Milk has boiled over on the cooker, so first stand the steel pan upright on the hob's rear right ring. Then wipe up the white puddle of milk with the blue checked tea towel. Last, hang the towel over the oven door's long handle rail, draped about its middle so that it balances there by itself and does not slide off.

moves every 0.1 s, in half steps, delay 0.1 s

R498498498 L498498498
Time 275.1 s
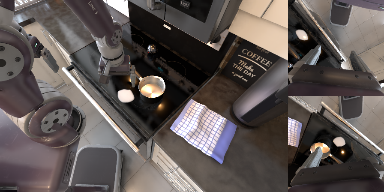C559 R473623335500600500400500501094e455503309 L402609344500600501400500502094e367502309

R499508508498496498500
R502522524496490496492
R504540546493484491500 L498500500
R509556565491478487493
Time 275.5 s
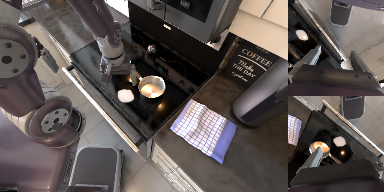C559 R474628340503600497400503495086e457507317 L402609344500600501400500502094e367502309

R510564581489472485500
R511562587489468485494
R511552593489464483500
R513540595486458479496
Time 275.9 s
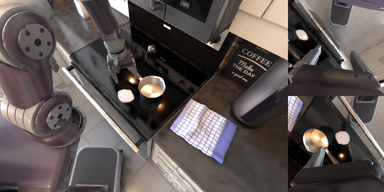C559 R477641358515598489405511471079e458521337 L402609345500600501400500502094e367502309

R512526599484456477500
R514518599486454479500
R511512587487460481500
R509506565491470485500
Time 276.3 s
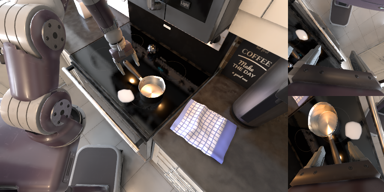C559 R480647378533593485421518442075e453533350 L402609345500600501400500502094e367502309

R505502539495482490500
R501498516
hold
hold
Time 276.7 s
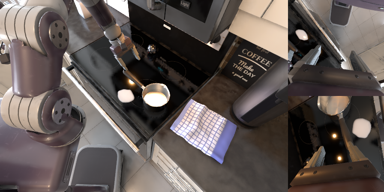C559 R480647384538591486427520435075e452537353 L402609345500600501400500502094e367502309

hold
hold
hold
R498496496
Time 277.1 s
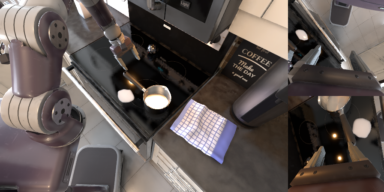C559 R480647384538591486427520435075e452537353 L402609345500600501400500502094e367502309

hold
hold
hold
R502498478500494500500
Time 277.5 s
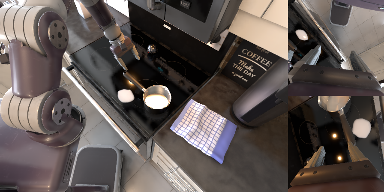C559 R480647383538591486427520435075e452536353 L402609345500600501400500502094e367502309

R503498456500488500500
R507498430500482498500
R513502417500480498495
R518520423500482500500
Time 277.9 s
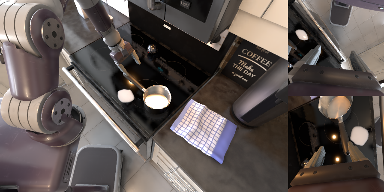C559 R482647371540591491435521427070e453531347 L402609345500600500400500502094e367502309

R522540444500486500492
R529558466
R531568484500498498496
R531570494
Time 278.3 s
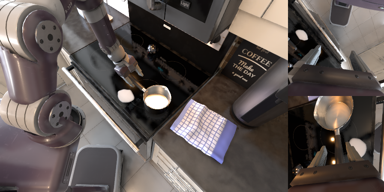C559 R488659362539592493440520423058e459539347 L402609345500600501400500502094e367502309

R529568494
R525556494
R520542496
R510522499
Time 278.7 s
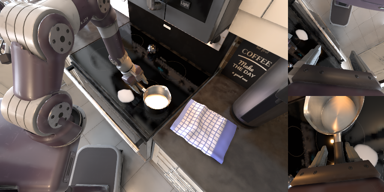C559 R493672361539592493439520423058e464551349 L402609345500600501400500502094e367502309

R502506498
hold
R500498500500500500460
R498498500500500500460
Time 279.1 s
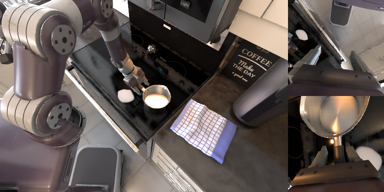C559 R494673361539592493440520423040e465552349 L402609345500600501400500502094e367502309

R498498500500500498460
hold
hold
hold
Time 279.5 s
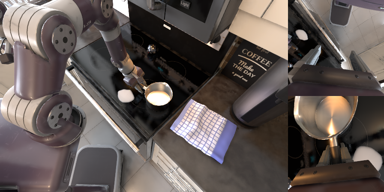C559 R494673362540592493440520423030e465552349 L402609345500600501400500502094e367502309

R498482498
R498468498
R500460498
R498462496
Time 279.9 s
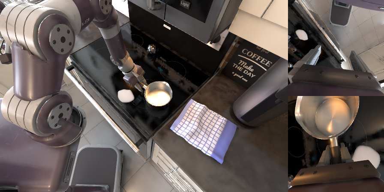C559 R494668362539592494440520423030e464548348 L402609345500600501400500502094e367502309

R498474496
hold
hold
hold
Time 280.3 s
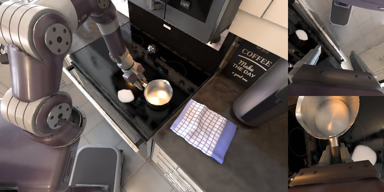C559 R494666361539592493440520423030e464545347 L402609345500600501400500502094e367502309

R509498519496492498500
R519498542492484495500
R533500567490478495500
R543502588490474495500
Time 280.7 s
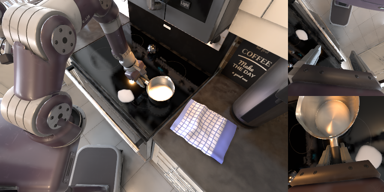C559 R498666370541591494448518416030e466548351 L402609344500600501400500502094e367502309

R548502598494470496500
R548502600498470496500
R548502602500470498500
R547500598498472498500
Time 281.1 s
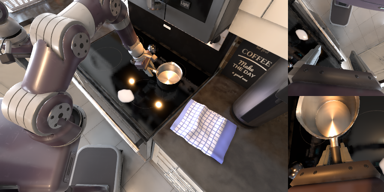C559 R509669392542591501468516406030e470557356 L402609345500600501400500502094e366502309

R538500583500476498500
R527502562500480496500
R517510537502488496500
R507516517
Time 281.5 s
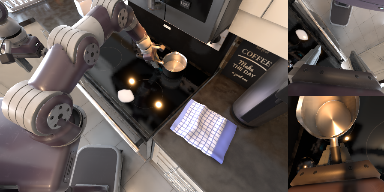C559 R516671406542591506482515403030e472567358 L402609345500600501400500502094e366502309

R502510504
hold
hold
hold
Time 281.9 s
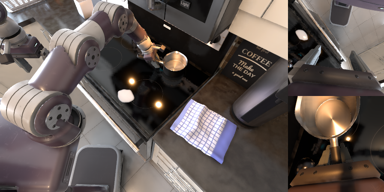C559 R516672406543590506482515403030e472570359 L402609344500600501400500502094e367502309

R498496498500500498500
R498496498
hold
hold
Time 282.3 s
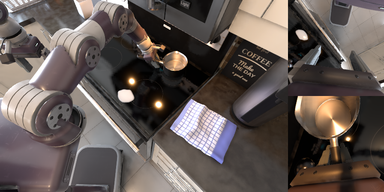C559 R516672406544590506482515403030e472569359 L402609345500600501400500502094e367502309

R496494498500500498500
hold
hold
R498496498
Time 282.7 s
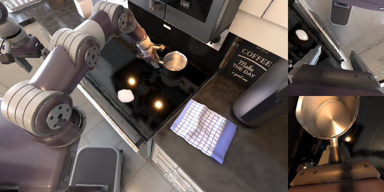C559 R516672406544590505482515403030e472569359 L402609345500600501400500502094e367502309

R498498498502500500540
R498498498502500500540
R498498498500500500540
R500500498500500500520
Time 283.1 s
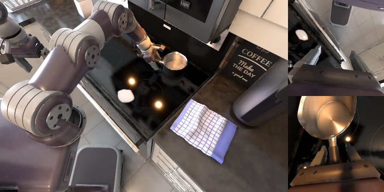C559 R516672406544590506482515403070e472569359 L402609344500600501400500502094e367502309

hold
hold
R494494500
R482484501502500502500
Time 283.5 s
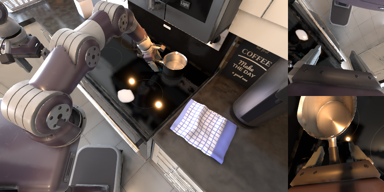C559 R516672406543590506482515403080e472569359 L402609345500600501400500502094e367502309

R466468501
R448442500502500500500
R438422499
R436410495
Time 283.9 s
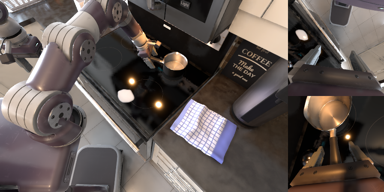C559 R507661407543590508482517403080e466557359 L402609345500600501400500502094e367502309

R441412483
R464436449500504506500
R489466415499508512500
R508490394499510514500
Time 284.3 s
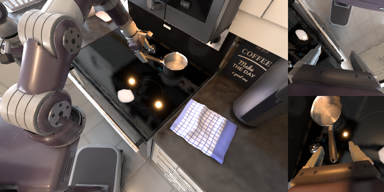C559 R499648398540592507479516404080e463540353 L401609345500600500400500502094e367502309

R517500387499512514500
R519504385499512514500
R519506387499512512500
R523506387499512512500
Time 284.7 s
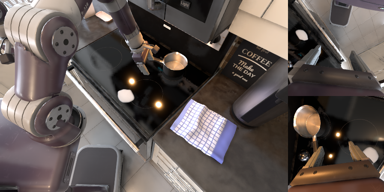C559 R502649377532595505471515405080e468533345 L402609344500600500400500502094e367502309

R529508390499510514500
R538510393499510514500
R546512397499510512500
R556514404499510512500
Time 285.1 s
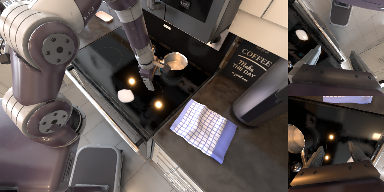C559 R511651353522598503462511408080e481530331 L402609345500600501400500502094e367502309

R563514411499510512500
R571518419499510510500
R576518428499508510500
R583518436499508510500
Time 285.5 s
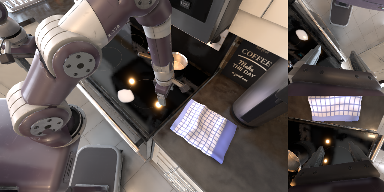C559 R526655336514599502455508411080e497532321 L402609345500600501400500502094e367502309

R589518445501506508500
R590518447501506508500
R590518447499506508500
R592518449500506506500
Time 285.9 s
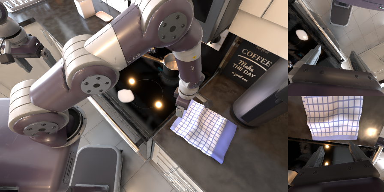C559 R545660324507600501450504413080e508542311 L402609344500600501400500502094e366502309

R592520449502508506500
R590520449502508506500
R586522451500506506500
R574528458500504504500
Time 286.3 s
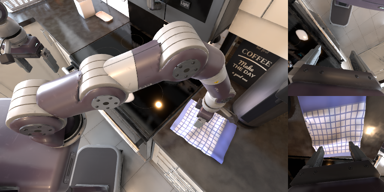C559 R565665314501600501445502416080e516557302 L402609344500600501400500502094e366502309

R555536468500504502500
R529542484
R508542497
R500526502
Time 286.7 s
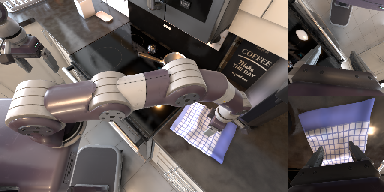C559 R573673309499600501444501417080e519572299 L402609344500600501400500502094e366502309

hold
hold
R498496500500500500500
hold
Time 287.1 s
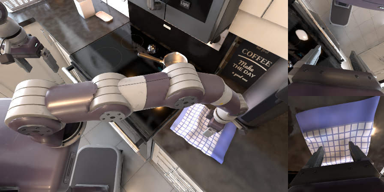C559 R573675309500600501444501417080e519574299 L402609344500600501400500502094e366502309

hold
hold
hold
hold
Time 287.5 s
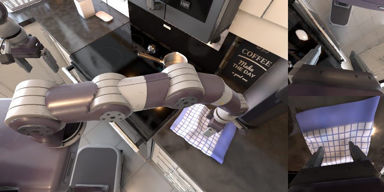C559 R573675309500600501444501417080e519574299 L402609344500600501400500502094e366502309

R496496500
hold
hold
hold
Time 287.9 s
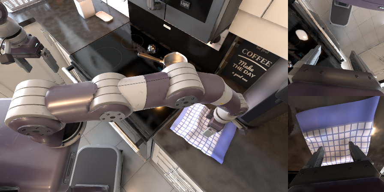C559 R573674309500600501444501417080e519573299 L402609344500600501400500502094e366502309

R498502500
R498506500
R498508500
R496508498
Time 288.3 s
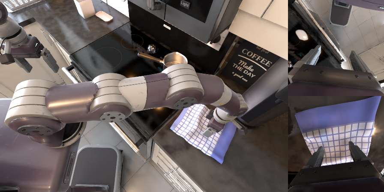C559 R573676310500600501444501417080e519575299 L402609344500600501400500502094e366502309

R496510498
R498510500
R498510500
R498508500
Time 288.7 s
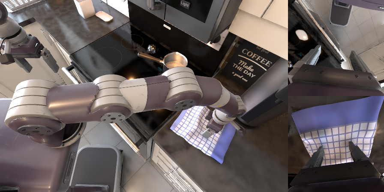C559 R573678310499600501444501417080e519578299 L402609344500600501400500502094e366502309

R496508500
R496510500
R498498500
hold
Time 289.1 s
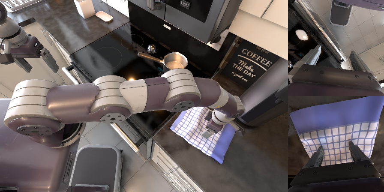C559 R572679310499600500444500417080e519579299 L401609344500600501400500502094e366502309

R500498500
hold
hold
hold
